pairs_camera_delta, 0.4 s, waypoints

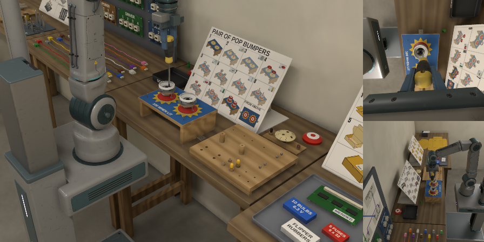R -45 -273 1484, 1 86 51, 71 -37 60, 31. Base. Camera 821, 1 -85 -53

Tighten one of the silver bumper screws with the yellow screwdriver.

position x=+0 y=+3 z=+2 rotation rx=-0.8 ry=+46.0 rz=+29.3 grip=-9 | base forward=+0 left=+0 turn_left=+0.0
